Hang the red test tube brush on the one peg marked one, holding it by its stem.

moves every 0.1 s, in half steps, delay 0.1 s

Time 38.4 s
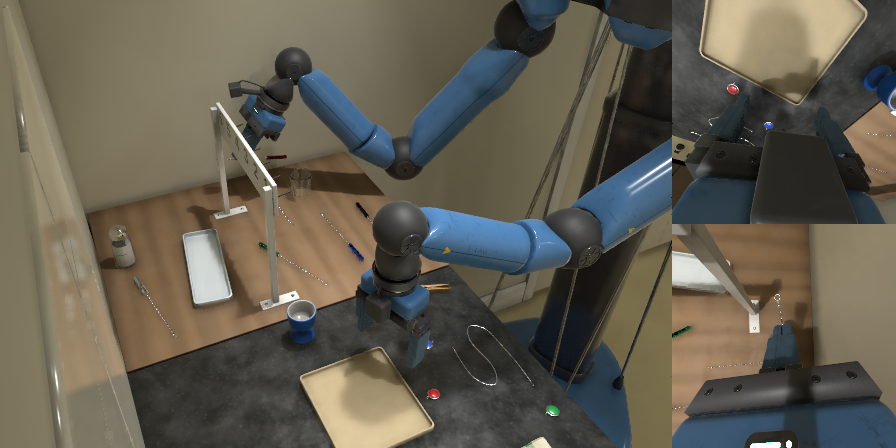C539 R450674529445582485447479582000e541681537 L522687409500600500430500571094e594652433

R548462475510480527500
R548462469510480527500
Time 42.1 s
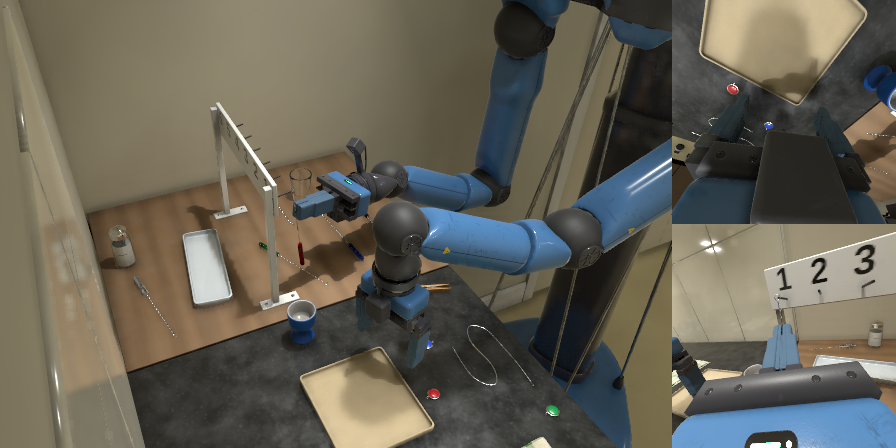C539 R483656456427484434433500574000e589696534 L522687409500600500430500571094e594652433

R485502493
R484502493
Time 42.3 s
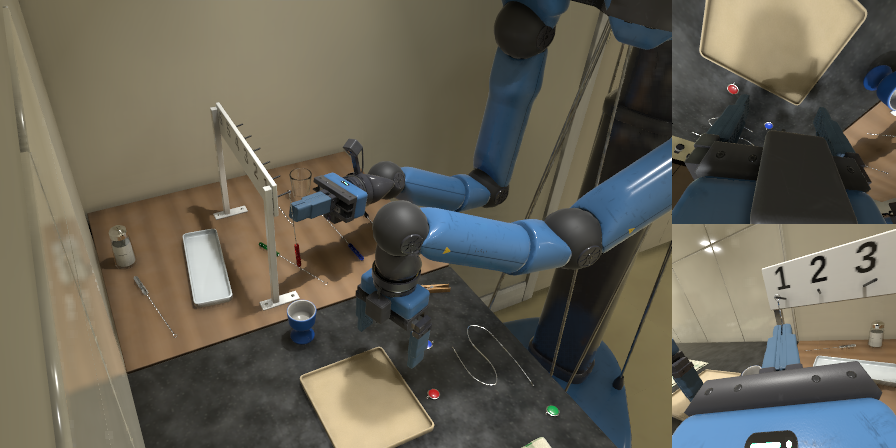C539 R482657455427484434433500574000e588696533 L522687409500600500430500571094e594652433

R484502493
R487504493
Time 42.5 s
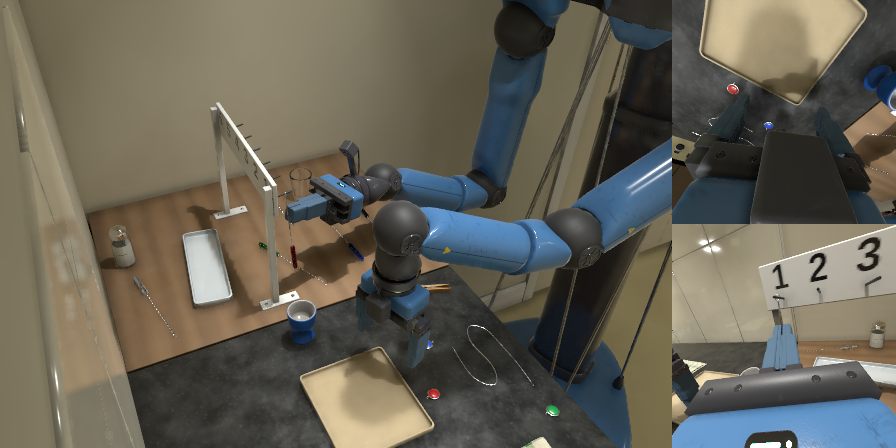C539 R480657454427484434433500574000e586696532 L522687409500600500430500571094e594652433

R490504495
R494500496
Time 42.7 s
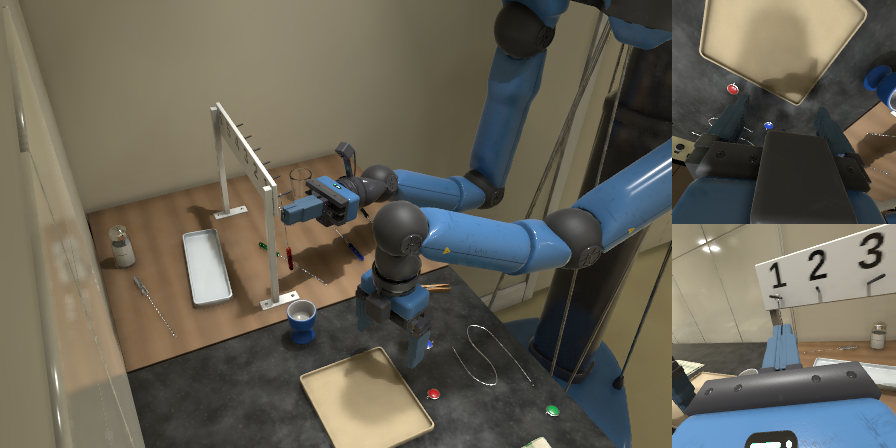C539 R478658454427484434433500574000e585696531 L522687409500600500430500571094e594652433

hold
hold
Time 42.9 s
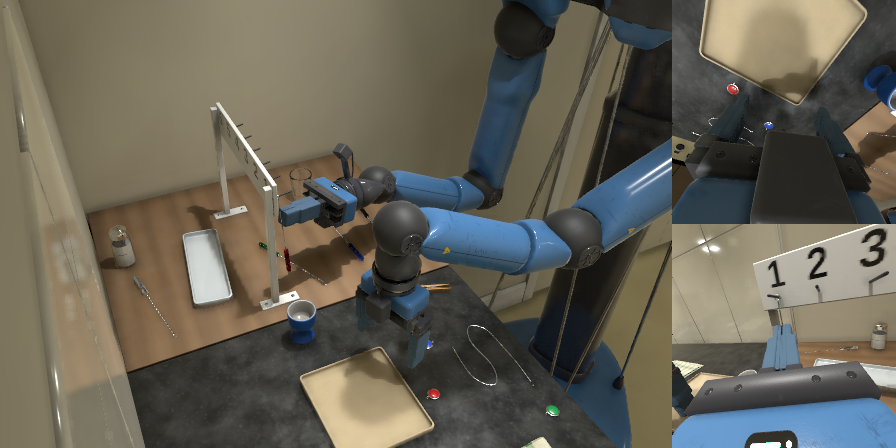C539 R478658453427484434433500574000e584696531 L522687409500600500430500571094e594652433

hold
R500500500500500500528
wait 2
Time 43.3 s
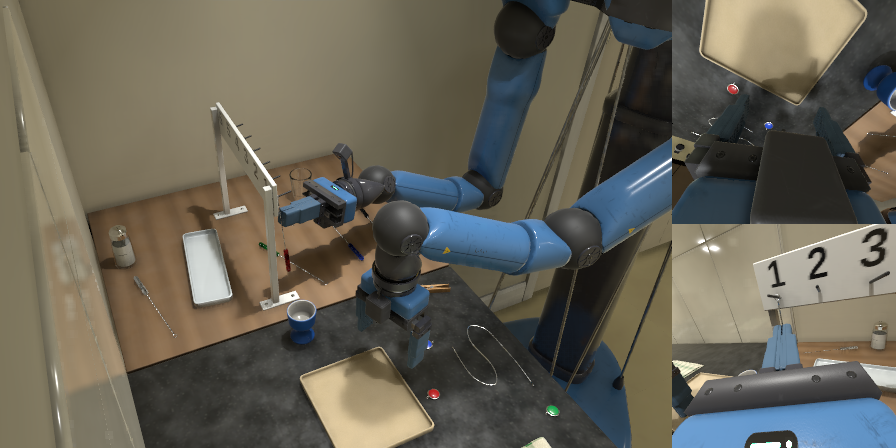C539 R477658453427484434433500574000e584696531 L522687409500600500430500571094e594652433

hold
hold
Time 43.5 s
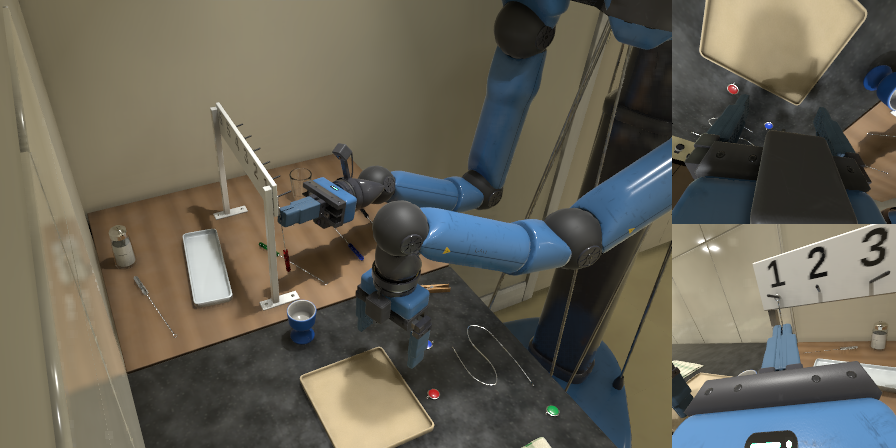C539 R477658453427484434433500574007e584696531 L522687409500600500430500571094e594652433

hold
hold
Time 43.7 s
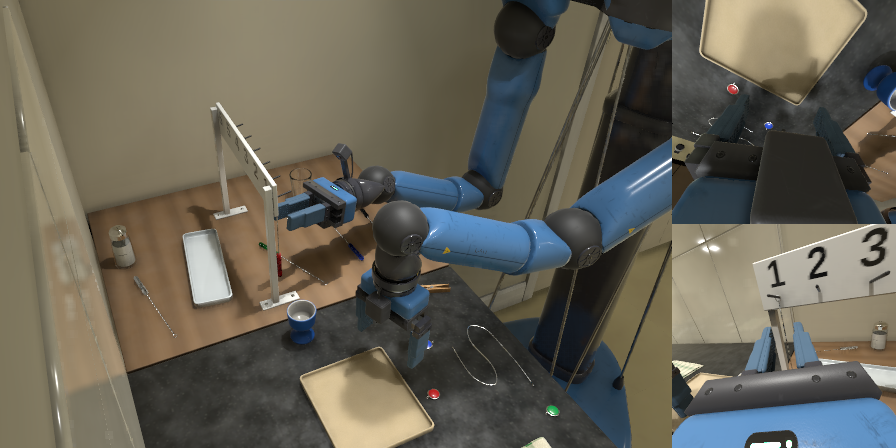C539 R477658453427484434433500574028e584696531 L522687409500600500430500571094e594652433

hold
R508500503
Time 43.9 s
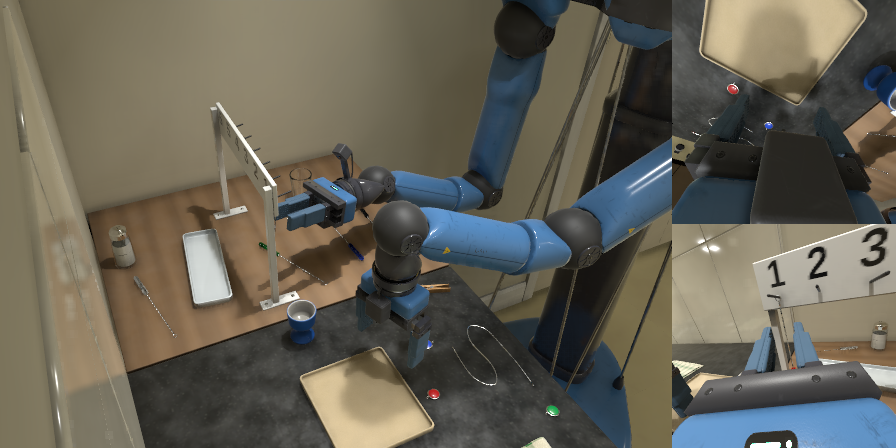C539 R477658453427484434433500574028e584696531 L522687409500600500430500571094e594652433

R519498509
R537492518
